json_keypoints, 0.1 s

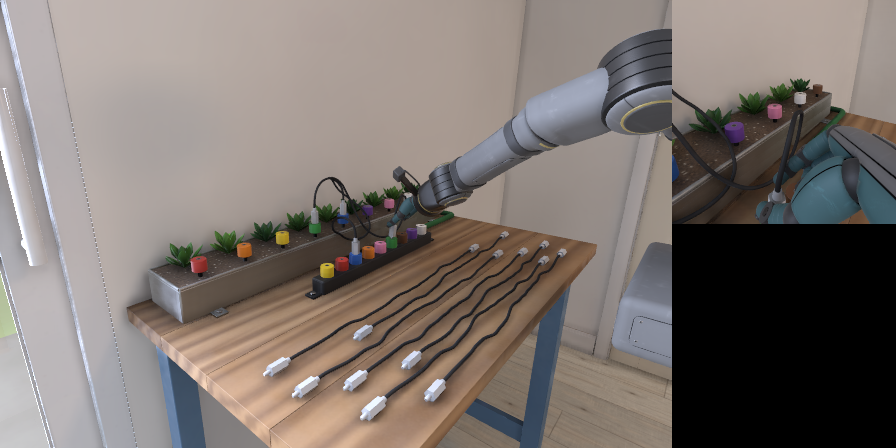R 616 57 90, 69 15 -71, 25 -97 5, 11, tips 14 23 104, 13 56 106, 6 37 61. Base. Camera 128 773 354, 65 -70 -30, -73 -68 -1
{"arm": {"points": [533.0, 39.9, 174.8, 612.4, 72.2, 89.5, 620.2, 42.7, 91.0], "thumb": [13.6, 23.5, 103.9], "index": [13.2, 56.3, 105.7], "middle": [5.7, 36.9, 60.9]}, "base": [0.0, 0.0, 0.000]}

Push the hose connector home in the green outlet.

{"arm": {"points": [531.2, 35.4, 173.5, 611.0, 66.1, 88.2, 617.9, 39.8, 89.6], "thumb": [12.5, 25.9, 105.0], "index": [13.2, 51.2, 105.8], "middle": [4.7, 36.9, 62.2]}}
